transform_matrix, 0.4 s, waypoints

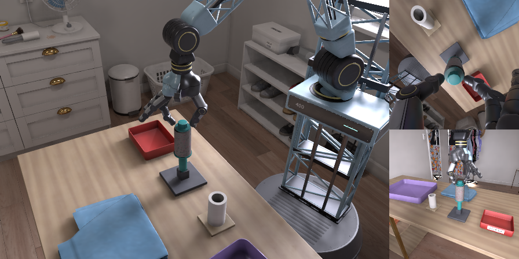R 645 -212 264, -1 1 -100, 59 -81 -1, 44, tips 0 -34 176, 30 124 157, 0 33 178, -30 125 157. Camera 1285 475 907, -58 -57 -59, -71 70 1
matrix: 0.806 0.592 -0.007 0.645 0.592 -0.806 0.007 -0.212 -0.002 -0.010 -1.000 0.264; gripper: 0.044; thumb: 0.000 -0.034 0.176; index: 0.030 0.124 0.157; middle: 0.000 0.033 0.178; ring: -0.030 0.125 0.157

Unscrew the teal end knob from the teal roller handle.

matrix: 0.996 -0.093 -0.007 0.646 -0.093 -0.996 0.001 -0.212 -0.008 0.000 -1.000 0.264; ring: -0.030 0.125 0.156
